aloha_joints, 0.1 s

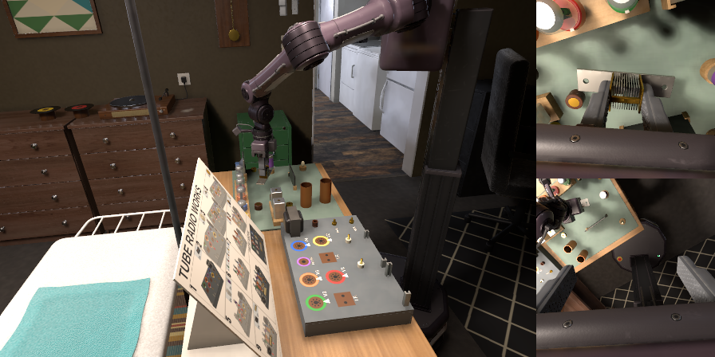R joints 149 -11 -117 70 -78 67 164, 437 88 574, 0 0 -100, 0 -100 0, 110. L joints 73 49 -105 85 -61 -9 132, 471 286 79, 0 0 -100, 12 -99 0, 31. Torso joints 934. Base. Camera 41 1250 595, 35 -81 -46, -93 -38 -5
[1.270, 0.851, -1.841, 1.482, -1.057, -0.160, 2.308, 0.28, 2.600, -0.201, -2.040, 1.228, -1.360, 1.166, 2.868, 1.00, 0.934, 0.000, 0.000, 0.000]

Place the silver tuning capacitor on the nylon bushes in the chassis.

[1.350, 1.029, -1.842, 1.687, -1.125, -0.168, 2.352, 0.01, 2.597, -0.198, -2.034, 1.233, -1.361, 1.159, 2.874, 1.00, 0.936, 0.000, 0.000, 0.000]
